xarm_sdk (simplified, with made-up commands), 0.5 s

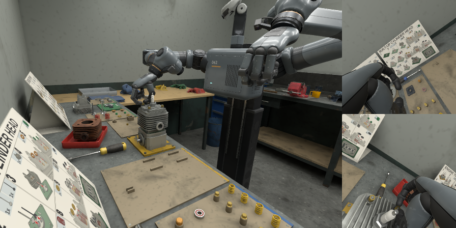R 571 -85 179, 0 -1 -100, 94 -35 0, 0, tips 16 36 107, 25 56 109, 6 45 63, -13 42 57. L 539 374 318, 0 0 -100, -100 0 0, 6, tips 17 -30 108, 25 -62 109, 6 -44 75, -13 -40 66. Base. Camera 977 584 379, -62 -73 -29, -77 64 4
right.set_servo_cartesian([570.5, -85.2, 178.7, 179.8, 0.4, 69.3])
right.set_gripper_position(0)
right.move_thumb(16.1, 35.5, 106.7)
right.move_index(24.7, 55.6, 109.0)
right.move_middle(5.6, 45.1, 63.3)
right.move_ring(-13.5, 42.2, 56.6)
left.set_servo_cartesian([539.0, 374.5, 317.7, -179.9, 0.2, -89.7])
left.set_gripper_position(55)
left.move_thumb(17.2, -30.5, 107.8)
left.move_index(25.3, -62.4, 109.5)
left.move_middle(5.6, -43.9, 74.6)
left.move_ring(-13.1, -40.1, 66.3)
base.move(0.0, 0.0, 0.0)

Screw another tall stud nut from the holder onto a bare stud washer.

right.set_servo_cartesian([572.1, -85.1, 175.6, 180.4, 0.5, 92.0])
right.set_gripper_position(8)
right.move_thumb(16.1, 33.4, 106.9)
right.move_index(24.7, 57.8, 109.1)
right.move_middle(5.6, 44.9, 63.9)
right.move_ring(-13.4, 42.0, 56.8)
left.set_servo_cartesian([539.1, 374.4, 317.7, -179.9, 0.2, -89.7])
left.set_gripper_position(52)
left.move_thumb(17.3, -30.5, 107.8)
left.move_index(24.9, -61.6, 109.4)
left.move_middle(5.6, -43.3, 74.5)
left.move_ring(-13.3, -40.1, 65.7)
